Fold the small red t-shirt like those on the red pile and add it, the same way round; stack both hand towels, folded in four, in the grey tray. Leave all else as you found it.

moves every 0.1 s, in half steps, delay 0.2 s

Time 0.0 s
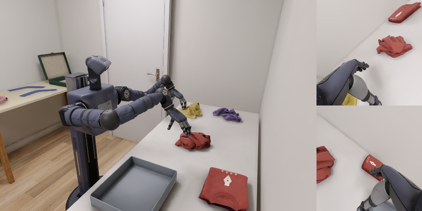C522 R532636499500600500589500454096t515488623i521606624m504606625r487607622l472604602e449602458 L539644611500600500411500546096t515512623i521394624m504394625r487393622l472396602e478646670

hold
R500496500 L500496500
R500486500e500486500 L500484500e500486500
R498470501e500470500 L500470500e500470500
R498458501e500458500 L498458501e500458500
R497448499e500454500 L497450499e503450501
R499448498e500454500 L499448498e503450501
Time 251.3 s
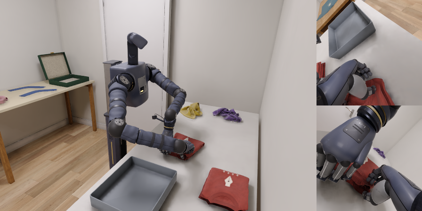C522 R542678504513595528541470586034t515522624i521572626m504571625r487572622l472574609e454617468 L515679518512595528536469588034t515478624i521429625m504428625r488429622l473426610e542618601

R489494478487500505500t500496500r500504500e496476491 L489492478487500505500t500504500m500496500
R487492477488500507500 L487492477487500505500i500497500
R488492479490500506500 L488492479489500504500
R492494486493500503500 L492494486493500503500
hold
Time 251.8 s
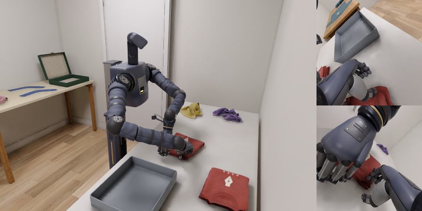C522 R539677499508598518542480589043t515518624i521576626m504576626r487576622l472578609e453612466 L512677513508598518538480591044t515482624i521424625m504424625r487423621l473421610e541620601

hold
hold
R501474502497502503500 L499474503494500502500
R501450504491504505500 L500450506491500504500
R502444506489504504500 L502442510489500504500e527480520
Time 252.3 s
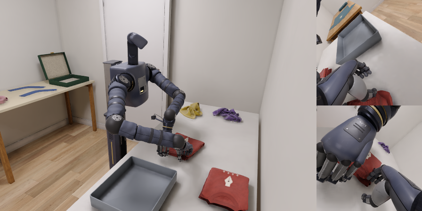C522 R539675497507599515543484589044t515518624i521576626m504577626r487577622l472578609e453611465 L511675511506599514538484591044t515482624i521424625m504424625r487423621l473421610e542620602

R502452510489504504500 L502450512491500505500
R504460509493506505500 L503458514493498505500
R505464509497506503500 L504464516496494501500
R507466512498504501500 L506466521498492501500
R507466517498504501500 L507466529498494501500e527474526
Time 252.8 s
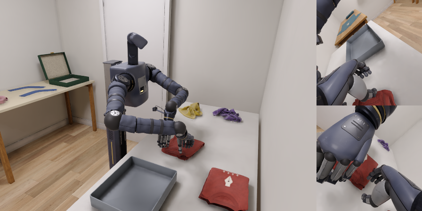C522 R540663499503600507547493588044t515518624i521576626m504577626r487577622l472578609e452605464 L512662514503600507536492593044t515482624i521424625m504424625r487423621l473421610e548616607

R507468523498506501500 L512468536498494501500e534462532
R510470526498506501500 L514470542498494501500e532468539
R512472530499504503500 L516472547498494501500e529482547
R515472533499504503500 L518472553498492501500
R514474535498506501500 L521474560498492501500
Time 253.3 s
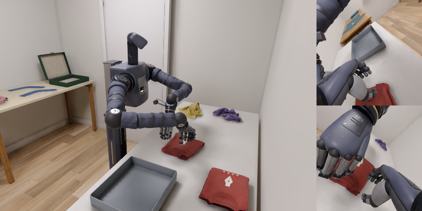C522 R542654505503600505551494586044t515518624i521576626m504577626r487577622l472578609e454603464 L515654524502600505531495595044t515482624i521424625m504424625r487423621l473421610e556609617

R515474539498506501500 L522476567498494501500
R517476543496504501500e527492502 L524478572498494501500
R518478547496504501500e534490504 L527480575499494503500e516506580
R520482550498506501500 L529482581499494503500
R523484553498506501500 L530484587498494501500
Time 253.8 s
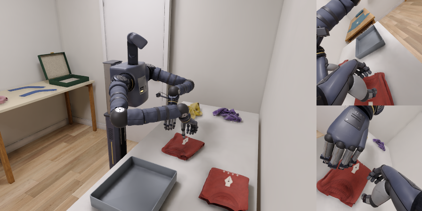C522 R546648516502600502555497583044t515518624i521576626m504577626r487577622l472578609e461601464 L521648542501600502524497597044t515482624i521424625m504424625r487423621l473421610e562609636

R524486555498504501500 L532488593498494501500
R523490560498504501500 L533490597498494501500
R525492563498506501500 L535494602498494501500
R523494560498506501500 L534496598501494502500
R513498538 L522498562501496502500
